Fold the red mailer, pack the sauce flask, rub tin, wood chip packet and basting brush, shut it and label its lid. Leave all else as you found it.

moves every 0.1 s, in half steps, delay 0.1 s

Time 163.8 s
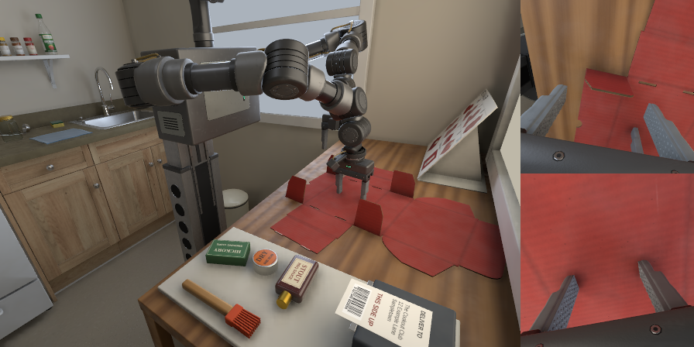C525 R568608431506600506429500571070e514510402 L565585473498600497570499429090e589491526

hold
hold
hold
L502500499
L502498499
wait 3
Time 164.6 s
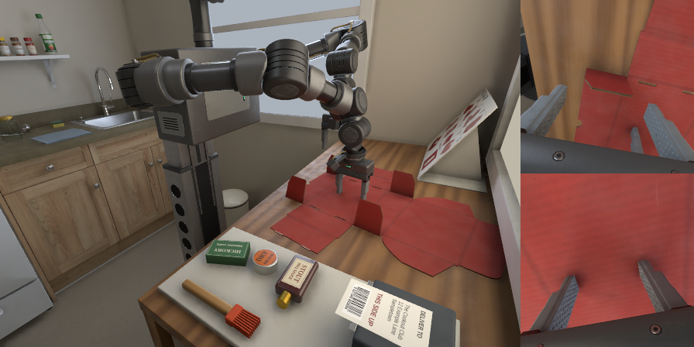C525 R568608431506600506429500571070e514510402 L565585473498600497570499429090e589491526

R490514511 L496502505
R481514519 L490502511
R472514527 L486502516
R470516531 L485500517
R470516531 L485498517
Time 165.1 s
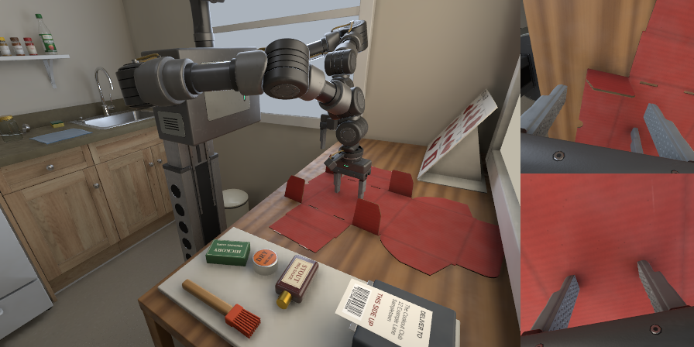C525 R566608433506600506430500571070e514510401 L564585475498600497570500429090e589491527

R470516531 L486500516
R470516531500500500500 L486500516
R470516531 L486502516
R470516531 L486500516
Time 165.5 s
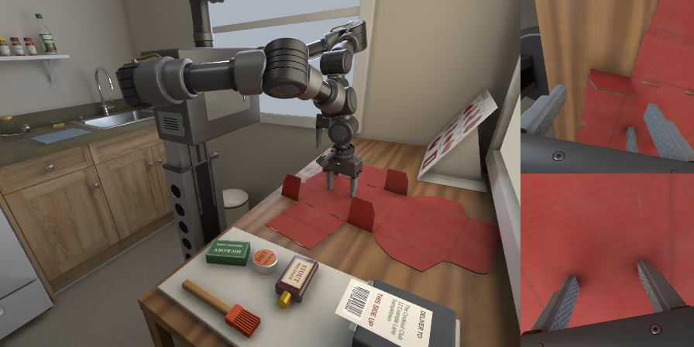C525 R560608439506600506430500571070e514510400 L560585478498600497570499429090e589491529

R472516530 L484500515
L484500515
R492516510 L485500514
hold
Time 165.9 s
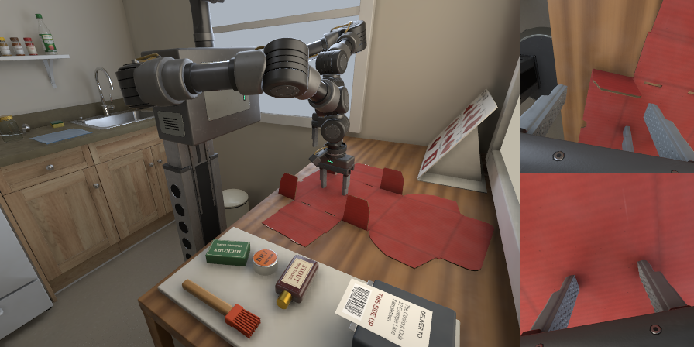C525 R557608442506600506430500571070e514510400 L557585482498600497570499429090e589491530

L498500504
hold
hold
R498502501
R505490497
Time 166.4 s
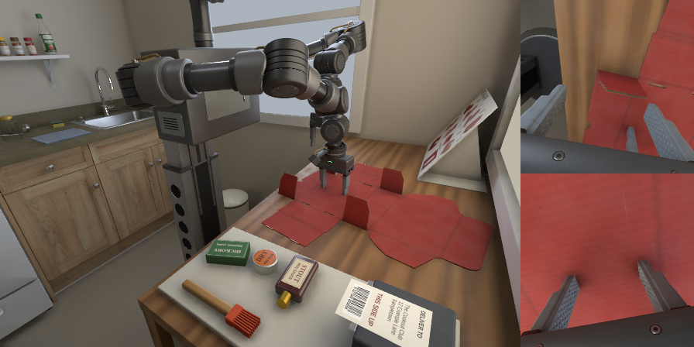C525 R557608442506600506429500571070e514510400 L556585482498600497570500429090e589491530

R522488479
R537492465
R528506470
R513514487
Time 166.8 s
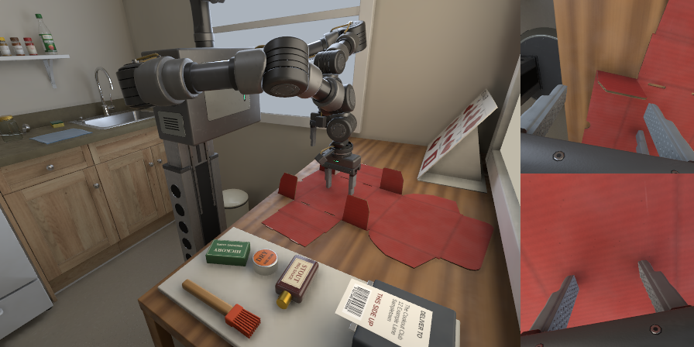C525 R562607438506600506430500571070e514509400 L556585482498600497570500429090e589491530

R502518499
R497518502
R489518509
R481518519
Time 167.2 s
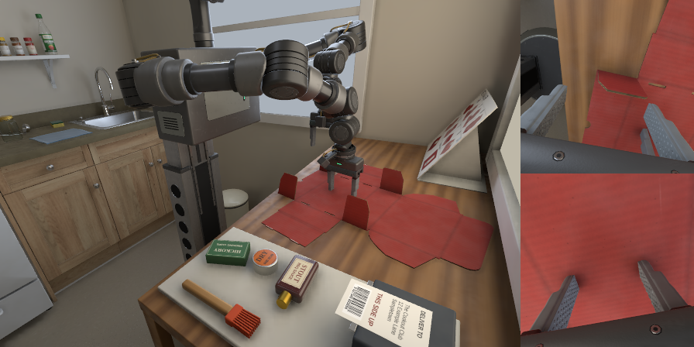C525 R562608437507600506430500571070e514511400 L556585482498600497570499429090e589491530

R472518527
R470518531
R468518532
R470518531
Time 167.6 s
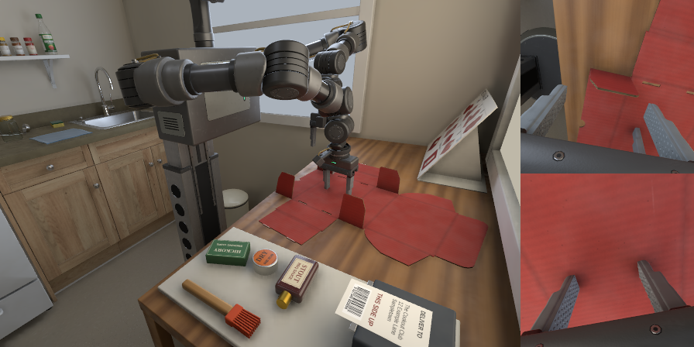C525 R559608440506600506430500571069e514511400 L556585482498600497570500429090e589491530

hold
R490518511
hold
hold
L504526502
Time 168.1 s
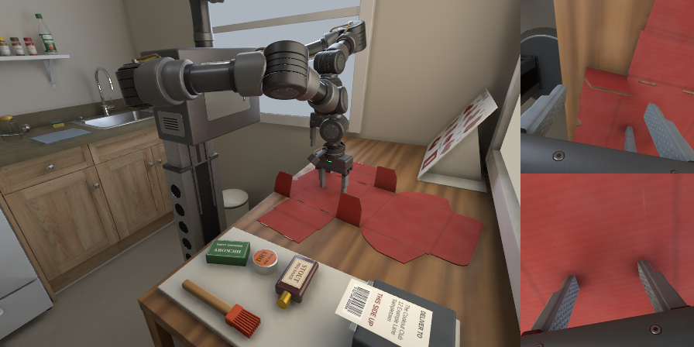C525 R556608443506600506430500571069e514511400 L556585482498600497570500429090e589491530

L507554503
L508570505e510552486
L509564504
L512540497500500500500
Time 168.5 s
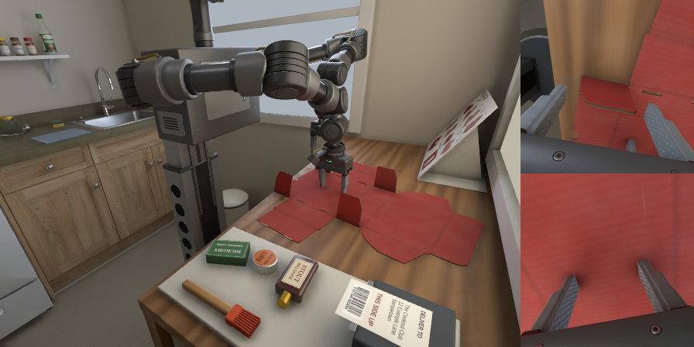C525 R556608443506600506430500571069e514511400 L557595483498600497570500429090e591498529

L514516489
L519490481502500496500
L520476480506500494500
L523468476
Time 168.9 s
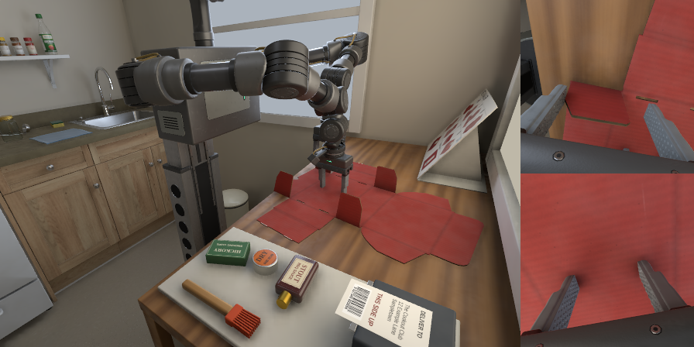C525 R556608443506600506430500571069e514511400 L560596480499600499570500429091e591500526

L528468473
L533470470
L538472464
L545478455
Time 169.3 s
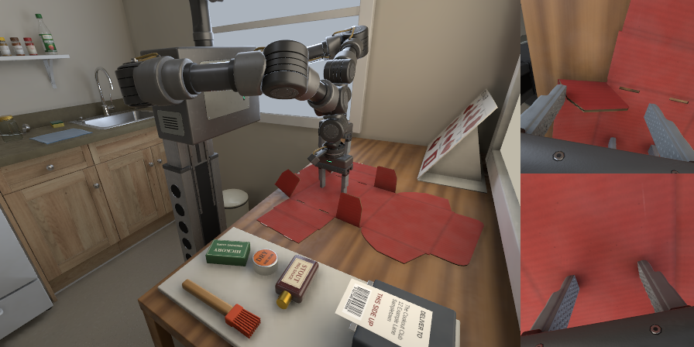C525 R556608443506600506430500571069e514511400 L565590475499600501570501429091e590495524

L550486452
L552498451e494498473
L550510452e495502470
L548524455
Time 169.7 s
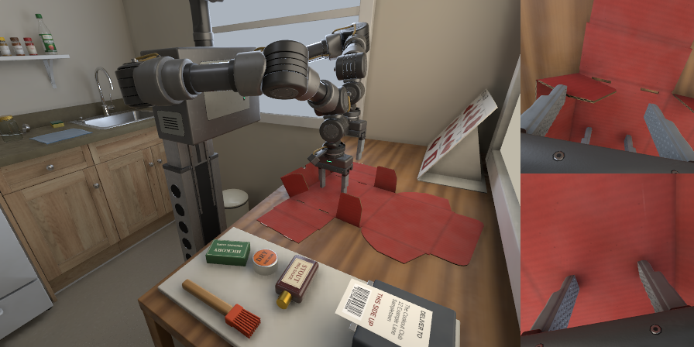C525 R556608443506600506430500571069e514511400 L574588466499600501570501429091e589494519

R494510506 L542532461
R493470507 L527528476
R491422508501500502500e492438495
R490384506499500503500 L501510502
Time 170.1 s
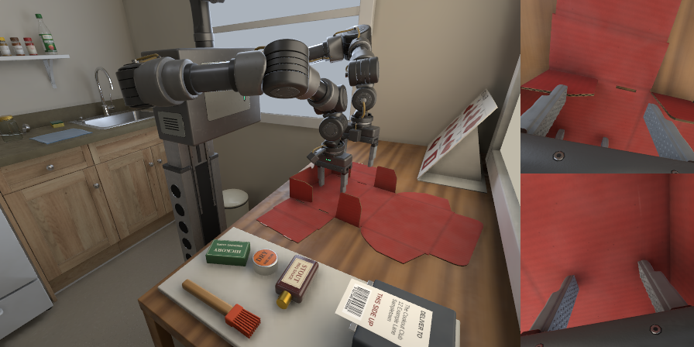C525 R555605444506600506430500571070e514510400 L580592460499600501570502429090e588496515

R479380511498500504500
R464396521497500507500
R449418528498500511500
R438464537499500513500
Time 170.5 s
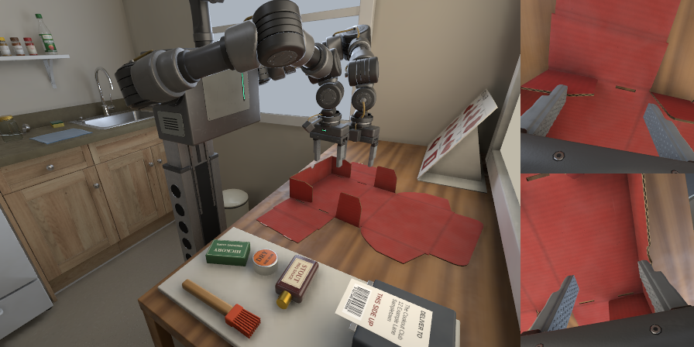C525 R549581447502600505430498571070e510491400 L580591460499600501570501429090e588496514

R437508538498500511500e505500516
R458556527498500508500e513532513
R487584509
R510598489
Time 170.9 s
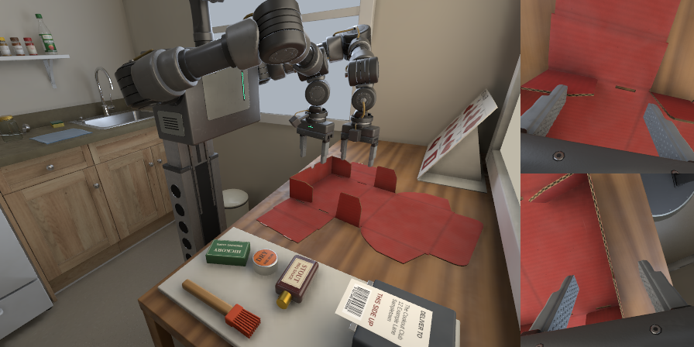C525 R540586453497600504430495571070e511492402 L580591460499600500570501429090e589496514

R520592480
R521574477
R517556482
R511538488
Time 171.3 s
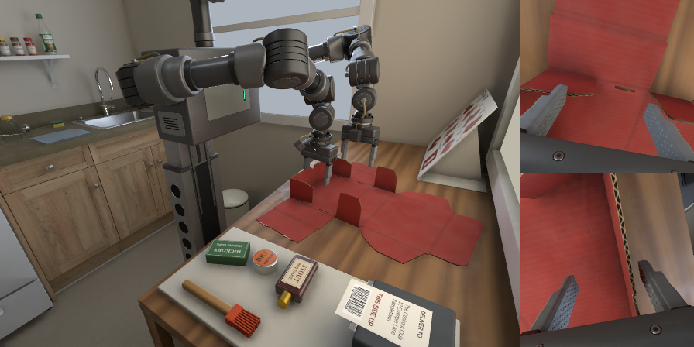C525 R544604449496600504430494571070e514507402 L580592460499600501570501429090e589496514

R507526493
R503518498
R502514499 L503504501499500498504
R501514502 L515476486497500495500
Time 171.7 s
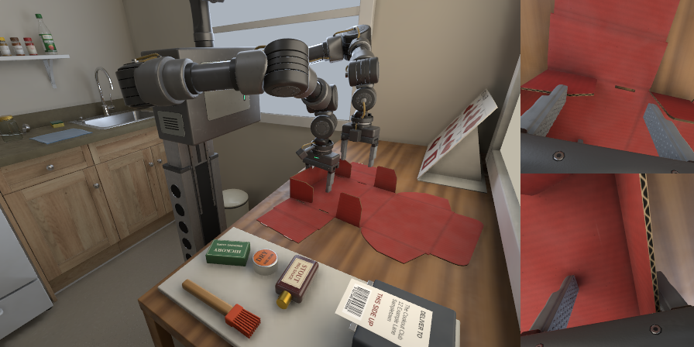C525 R545608448496600504430495571070e514510402 L580592460499600500570501429090e589496514

R500516500 L532448468494500494500
R500518500 L553452442490500492500
L569484425489500490500
L575520421491500489500e491518449
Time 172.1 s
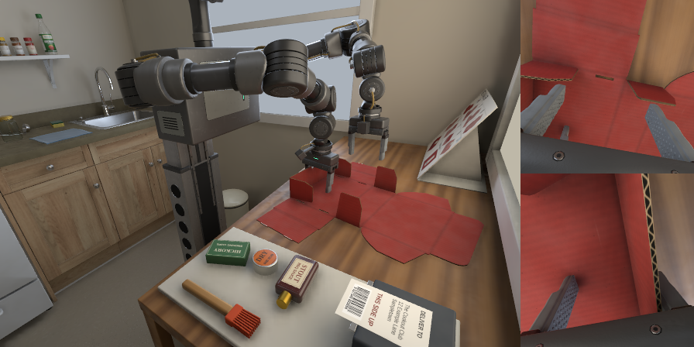C525 R545608448498600502430497571071e514510402 L587584453503600496570495429094e587492513

L571544429491500489500e492530446
L545574455493500493500
L520592483495500496500
L504570500
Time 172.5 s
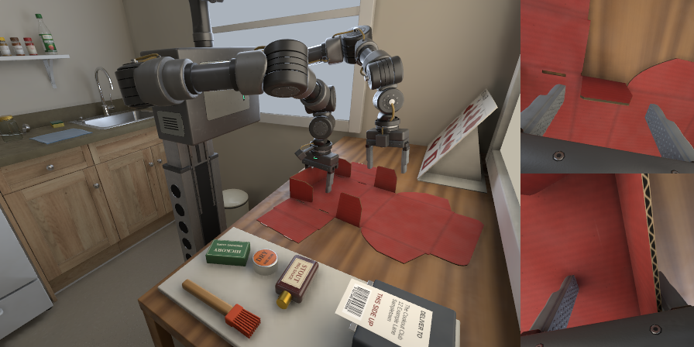C525 R545608448498600502430497571070e514510403 L598596441509599491569487429094e586502503

L503532501
hold
hold
hold
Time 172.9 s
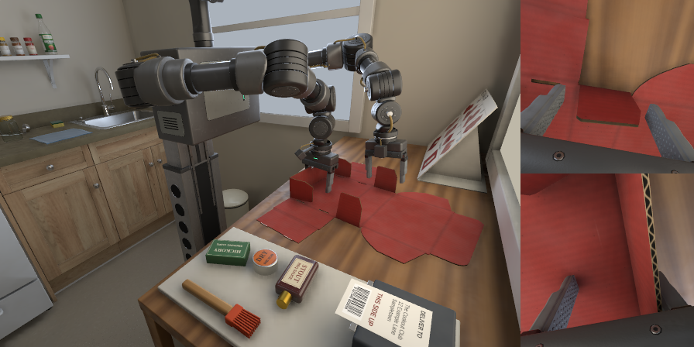C525 R545608448498600502430498571070e514510403 L598600441510599490569486429094e587504503

hold
hold
L504504500
hold
hold
L502502499500500500500
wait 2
L499502506
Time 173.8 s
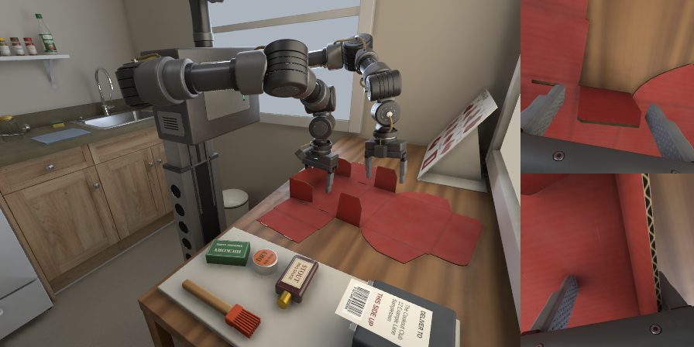C525 R545608448498600502430498571070e514510403 L598600441510599490569486429094e587504503

L491502513
L486492519
L482480521
L481472522502500503500
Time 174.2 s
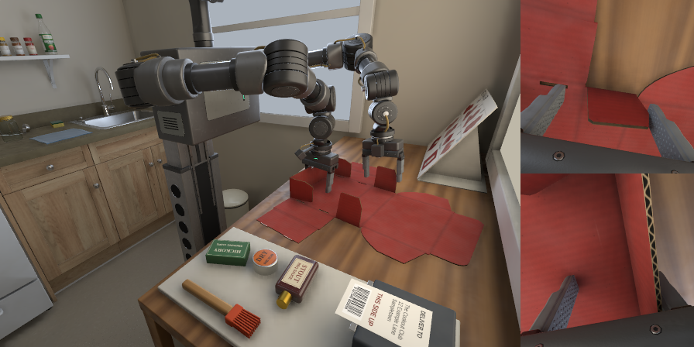C525 R545608448498600502430497571070e514510403 L595599444510599490569486429094e588503506

L477470524506500506492
L473470529510500508500
L468470535512500511483e496468509
L463476543513500513500
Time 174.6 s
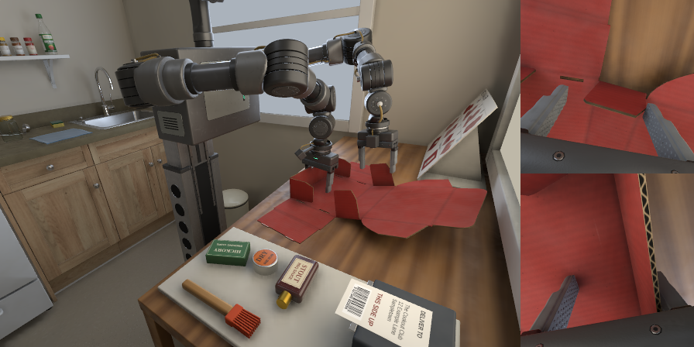C525 R545608448498600502430497571070e514510403 L591591448508599492570489429082e588497509

L457484548514500515490
L454500551514500515500
L455514548512500511496
L465522539506500506500
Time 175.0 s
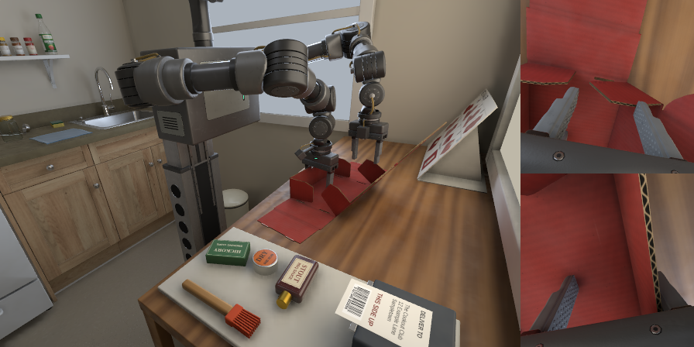C525 R545608448498600502430497571070e514510403 L584588456501600499570498429065e588494512

L475526528500500500500
L486526516
L492526510
hold
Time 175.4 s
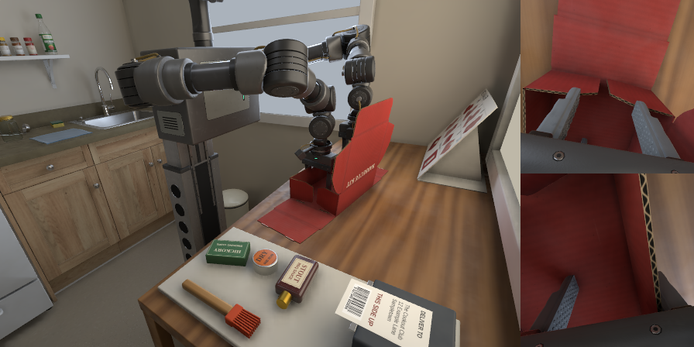C525 R545608448498600502430498571071e514510403 L578591462501600499570499429061e589497516

hold
L494520499
L490520495
L490520495
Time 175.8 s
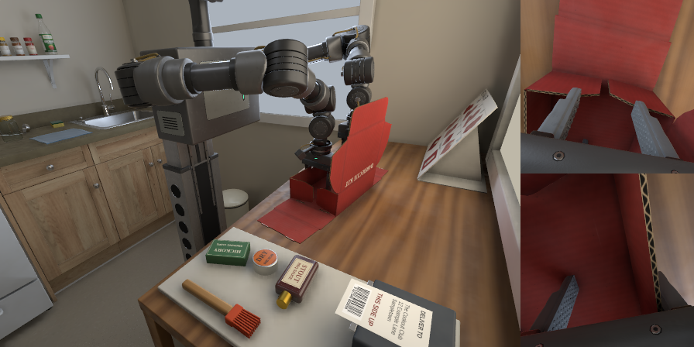C525 R545608448498600502430498571070e514510403 L578591462501600499570499429060e589497516

L494520499
L498520501
hold
hold
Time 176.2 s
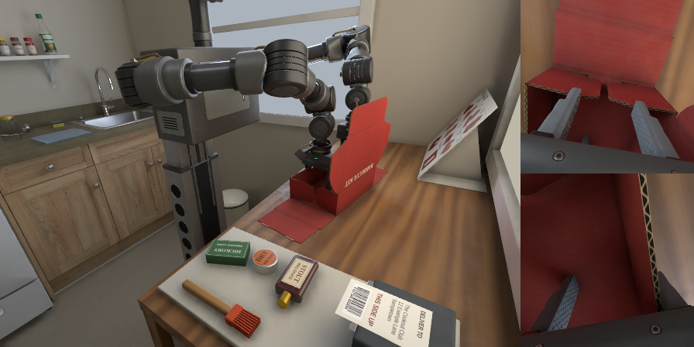C525 R545608448499600502430498571070e514510403 L576591461501600500570499429060e589497515

R502474499e497478495
R502432499e492446491
R503396501e487422491
R496390498502496503500
R478402483502478506500
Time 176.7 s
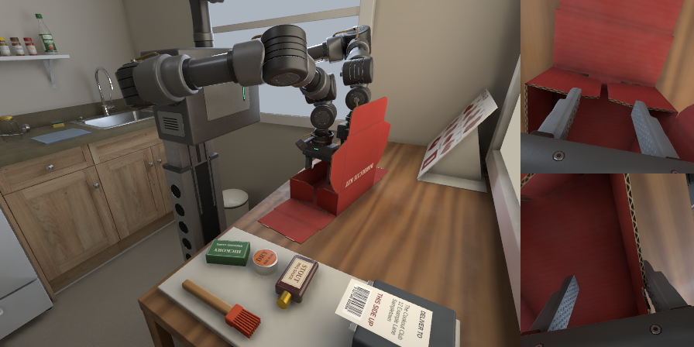C525 R544595448497600503430496571070e512497401 L576591461501600500570499429060e589497515

R456422464501456509460
R438456440499444510460
R431484425500442512460
R426500417500442512460e463470438
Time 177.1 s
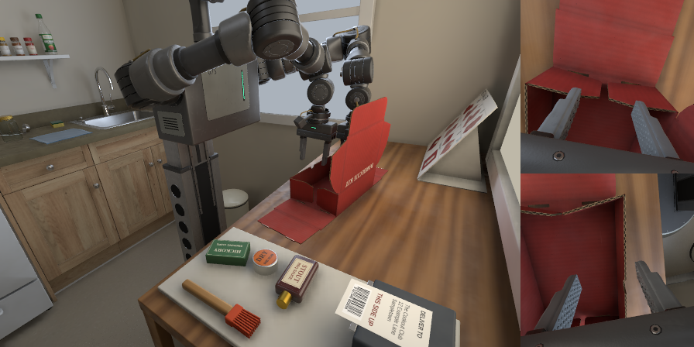C525 R535581440491600502413492548049e506487391 L576591461501600500570499429060e589497515

R426502414500440512460
R426502414499440510470
R427504416499442510500
R427510416499442510500
